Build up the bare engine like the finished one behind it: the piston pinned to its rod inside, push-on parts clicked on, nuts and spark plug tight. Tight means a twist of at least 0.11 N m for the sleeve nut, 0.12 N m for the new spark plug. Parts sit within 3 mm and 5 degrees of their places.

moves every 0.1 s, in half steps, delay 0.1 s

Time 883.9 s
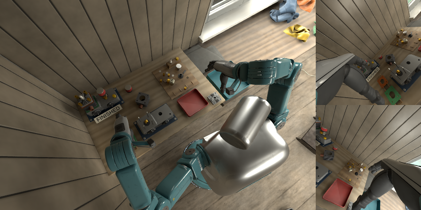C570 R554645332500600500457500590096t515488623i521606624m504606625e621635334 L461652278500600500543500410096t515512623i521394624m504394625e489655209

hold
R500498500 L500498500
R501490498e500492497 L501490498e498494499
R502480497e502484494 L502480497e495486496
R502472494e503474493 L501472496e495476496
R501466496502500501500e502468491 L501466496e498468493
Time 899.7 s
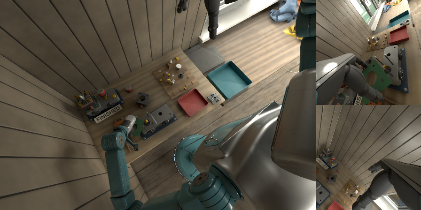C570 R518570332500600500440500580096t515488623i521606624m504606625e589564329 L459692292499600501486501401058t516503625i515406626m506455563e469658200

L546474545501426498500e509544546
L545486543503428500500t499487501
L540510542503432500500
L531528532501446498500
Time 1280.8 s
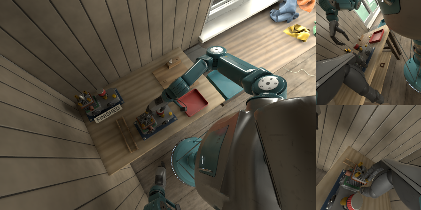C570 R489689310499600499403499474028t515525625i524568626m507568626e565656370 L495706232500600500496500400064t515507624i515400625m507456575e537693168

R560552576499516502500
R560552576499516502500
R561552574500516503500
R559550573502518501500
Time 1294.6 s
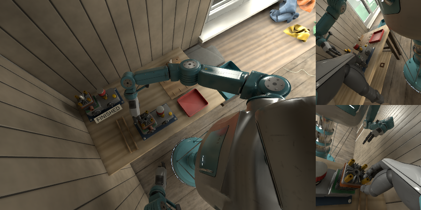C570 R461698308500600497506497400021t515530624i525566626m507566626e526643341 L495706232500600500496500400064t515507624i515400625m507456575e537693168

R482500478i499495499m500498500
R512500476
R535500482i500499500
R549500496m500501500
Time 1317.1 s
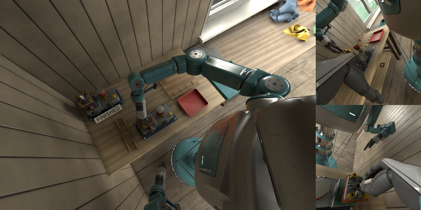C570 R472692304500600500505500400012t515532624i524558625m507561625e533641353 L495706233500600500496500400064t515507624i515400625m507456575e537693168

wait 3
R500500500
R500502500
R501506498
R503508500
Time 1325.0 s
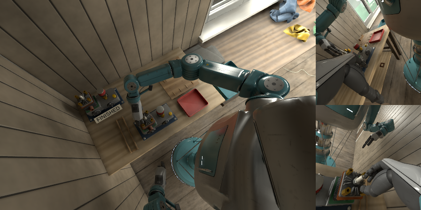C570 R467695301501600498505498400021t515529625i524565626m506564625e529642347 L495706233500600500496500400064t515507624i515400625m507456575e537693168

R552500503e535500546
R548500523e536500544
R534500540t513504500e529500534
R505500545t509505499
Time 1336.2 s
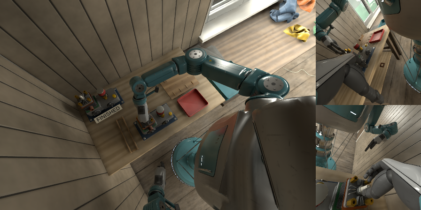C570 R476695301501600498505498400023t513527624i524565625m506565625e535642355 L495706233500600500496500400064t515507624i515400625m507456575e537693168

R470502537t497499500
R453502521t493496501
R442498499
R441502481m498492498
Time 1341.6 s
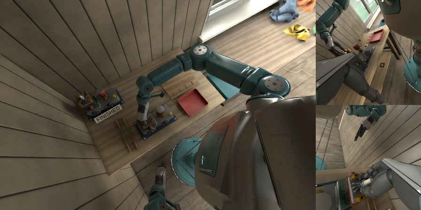C570 R472698304501600502469502405024t515527624i524566625m506566625e539641359 L495706233500600500496500400064t515507624i515400625m507456575e537693168

Rt500499500i500496500m500496500
hold
Rt501508498i499497499m500498499
Rt502520494i499494497m500494497
Rt503529489i498489496m500490495
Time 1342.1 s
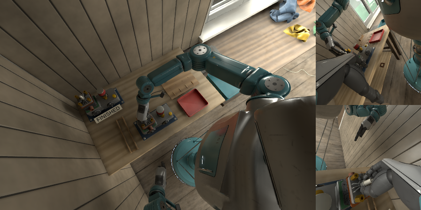C570 R472698303501600502469502405017t515529624i524561625m506562625e539641359 L495706232500600500496500400064t515507624i515400625m507456575e537693168

R500500500500512500500
R500502497500542500500i498488496m499488495
R500504497500570500500t502525490
R498506499500580500500
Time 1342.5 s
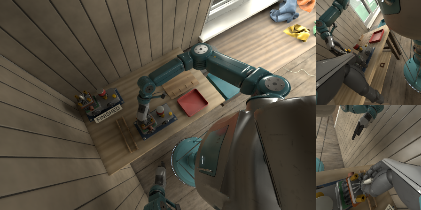C570 R473699304502600502457503410013t515532623i524560625m506562624e541641361 L495706233500600500496500400064t515507624i515400625m507456575e537693168

R497506500500582500500t506525490
R499506502500584500500
R498504503499572502500
R496504505499542502500t510525490i498493497m500486493
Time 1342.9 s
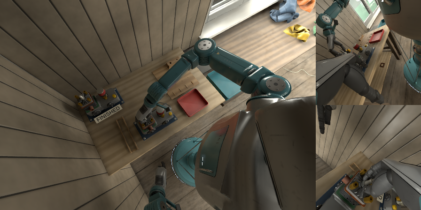C570 R473699303503600501415503448012t510533623i523557624m506563625e544639365 L495706232500600500496500400064t515507624i515400625m507456575e537693168

hold
hold
R499500502500500500500t513525491
hold
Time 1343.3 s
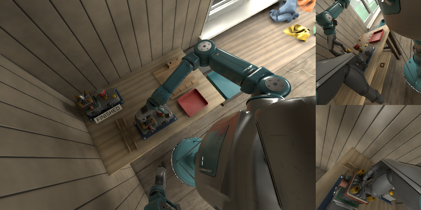C570 R473699303502600500407502463011t509533623i523557624m507563624e544640364 L495706232500600500496500400064t515507624i515400625m507456575e537693168

hold
hold
R500500500500500500500t513525490m498484494
hold
hold
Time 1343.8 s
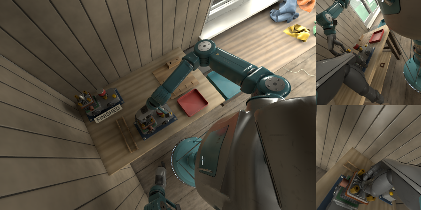C570 R473699303502600500407502463011t511534623i523557624m507563625e544640365 L495706232500600500496500400064t515507624i515400625m507456575e537693168

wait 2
Rt506514495i499496498m500491496
Rt500501500i500499500m500499500
Rt499499500i500501500m500501500
Rt500499500i500502500m500501500
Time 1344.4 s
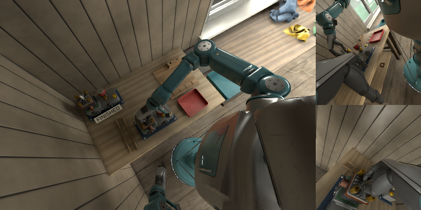C570 R473699303502600500407502462013t513533623i523557624m506564625e544640365 L495706232500600500496500400064t515507624i515400625m507456575e537693168

Rt500499500i500502500m500502500
Rt501498500i500503500m500502500
Rt502494500i500507501m500505500
Ri500509501m500506500
Ri500506501m501506500
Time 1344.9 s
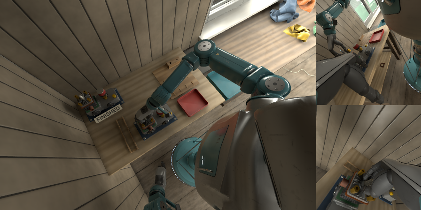C570 R473699303502600500407502463020t513529624i523562624m506566625e545640365 L495706233500600500496500400064t515507624i515400625m507456575e537693168

Rt501498500m501505500
R499496502500502500500i501501500
R498482503501504498500t501500501m500501501
R498460503m500497501
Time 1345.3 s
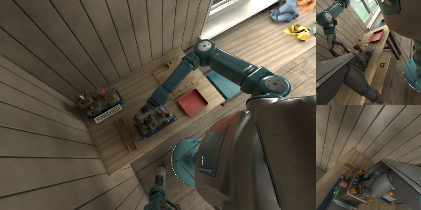C570 R473698303502600500407502463030t514525624i523568625m506573625e545640365 L495706233500600500496500400064t515507624i515400625m507456575e537693168

R499436502m500495500
R499420502
R500412500
R500420500
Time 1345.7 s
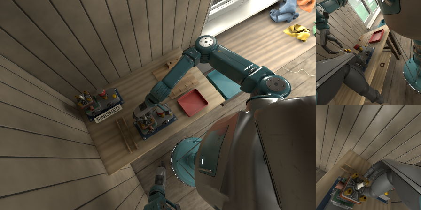C570 R472686303502600500407502465028t515525625i524568625m506569625e544634366 L495706233500600500496500400064t515507624i515400625m507456575e537693168

R500440500e498464503
R500462500
R500478500
R500488500
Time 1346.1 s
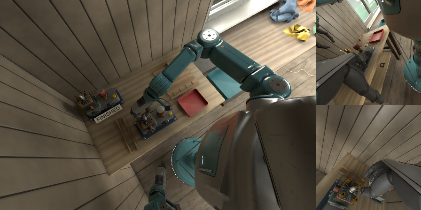C570 R473673303503600500407502464028t515525625i524568625m506568625e543627366 L495706233500600500496500400064t515507624i515400625m507456575e537693168

hold
hold
hold
hold
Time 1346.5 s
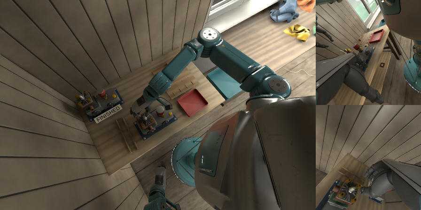C570 R473672303503600500407503464028t515525625i524568625m506568625e543626366 L495706233500600500496500400064t515507624i515400625m507456575e537693168

hold
hold
hold
hold
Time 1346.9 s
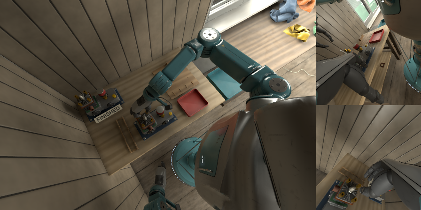C570 R473672303503600500407503464028t515525625i524568625m506568625e543627366 L495706233500600500496500400064t515507624i515400625m507456575e537693168

hold
hold
hold
hold
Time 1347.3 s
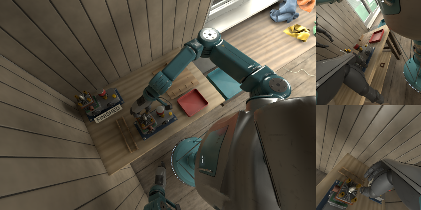C570 R473672303503600500407503464028t515525625i524568625m506568625e543627366 L495706233500600500496500400064t515507624i515400625m507456575e537693168

done
